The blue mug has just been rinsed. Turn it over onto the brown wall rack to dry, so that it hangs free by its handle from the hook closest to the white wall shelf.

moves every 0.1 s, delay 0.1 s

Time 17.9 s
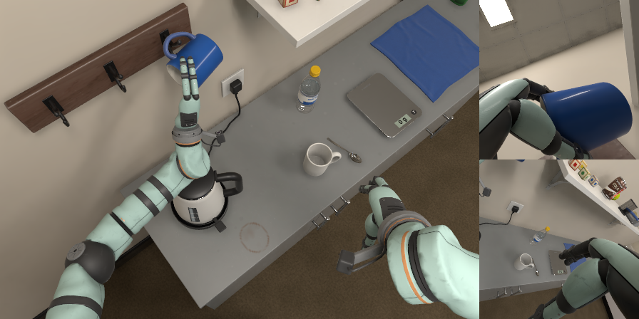C567 R551651288500600500513500599080t513490603i518589604m503590605e612621228 L474666369487476596486596522072t513503605i518417606m503420606e428691275

L496508502
L497507502
L497505501
L498502500
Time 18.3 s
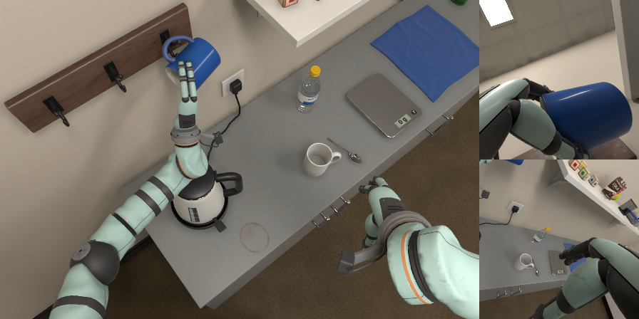C567 R551651288500600500513500599080t513490603i518589604m503590605e612621228 L472671371487476596486596522072t514503605i518417606m503420606e431692275

L498500499
L498499499t500469500i499518502
hold
hold
Lt500477502i499514503m500509500
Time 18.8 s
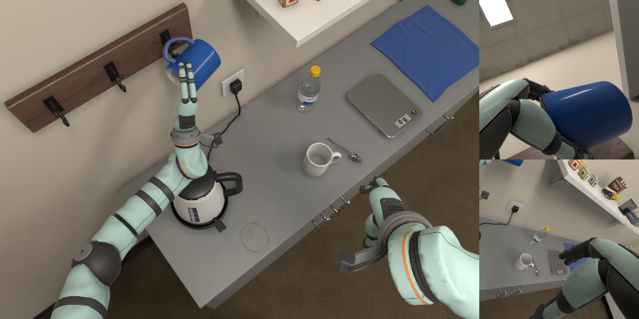C567 R552651288500600500513500599080t513490603i518589604m503590605e612621228 L472672371487476596486596522073t513503605i518415605m503419606e431692275

Lt500493501i500505501m500503500
Lt500501500i500501500m500499500
Li500501500
Lt500500501i500499500m500498500
Lt500500501i500499500m500498500
Lt500503499i499496499m500494500
L499498499t500508496i499492496m500490497
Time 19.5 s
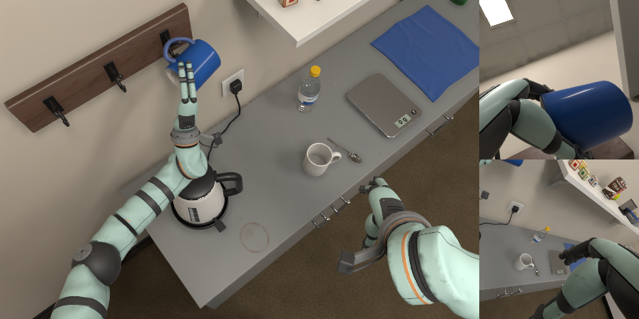C567 R551651288500600500513500599080t513490603i518589604m503590605e612621228 L472672371487476596486597522080t513509604i519412605m503417606e431692275

Li499492495
Li499493495m500494497
Lt500501499i499493494
Li500493494
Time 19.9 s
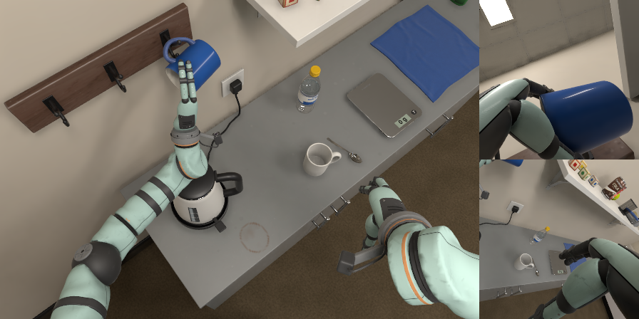C567 R552651288500600500513500599080t513490603i518589604m503590605e612621228 L472671371487476596486596522080t513516600i518406602m503407604e432692275

L499498498i500501499m500499499
L499499496i501503502
L500500492t500503499i500502502m500497498
L501501487
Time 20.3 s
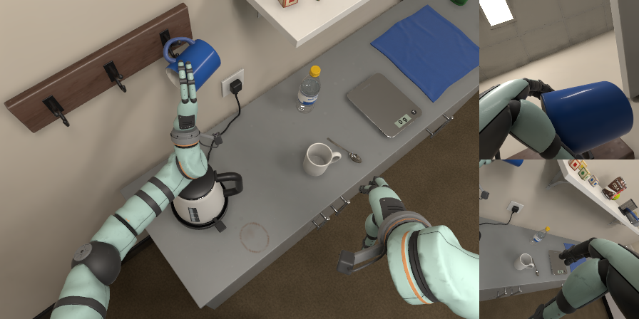C567 R551651288500600500513500599080t513490603i518589604m503590605e612621228 L472672371487476596486597522080t513516600i517403599m503405602e431692275

L501502482t500504498i500498499m500496498
L502503477500500500500
L505504472i500498499m500498499
L509504467t499502498i500498498m500498498
